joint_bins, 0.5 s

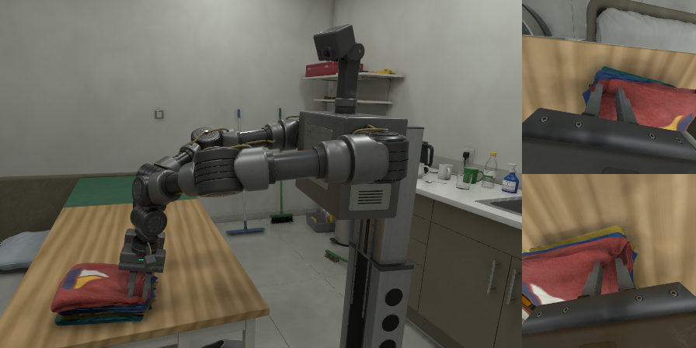R joints 86 -4 -113 50 -64 3 57, 649 -50 71, 16 0 -99, -99 -1 -16, 24. L joints 86 1 -112 58 -64 1 59, 643 78 71, 16 0 -99, 99 0 16, 24. Torso joints 784. Base. Camera 525 972 592, -22 -95 -21, -98 22 4

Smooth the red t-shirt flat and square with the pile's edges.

128 131 131 135 126 126 132 27 128 129 129 132 126 128 130 31 128 128 128 128
